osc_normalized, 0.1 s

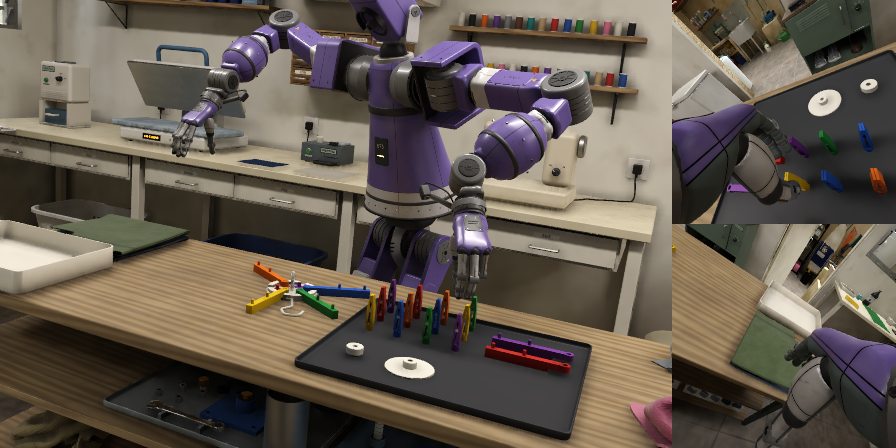R 370 -389 222, 0 0 -100, 95 30 0, 96, tips 15 -12 123, 21 106 124, 4 106 125, -13 107 122. L 317 545 106, -1 1 -100, -58 -81 -1, 38, tips 15 -20 124, 24 -73 126, 6 -73 125, -10 -40 66. Base. Camera 1321 1367 489, -63 -75 -22, -78 62 9

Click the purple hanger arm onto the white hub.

[0.000, 0.000, 0.000, 0.000, 0.000, 0.000, -1.00, 0.000, 0.000, 0.000, 0.000, 0.000, 0.000, 0.000, 0.000, 0.000, 0.000, 0.000, 0.000, -0.078, 0.117, -0.001, -0.005, 0.002, -0.124, 0.21, 0.000, 0.000, 0.000, 0.000, 0.000, 0.000, 0.000, 0.000, 0.000, 0.000, 0.000, 0.000, 0.000, 0.000, 0.000]
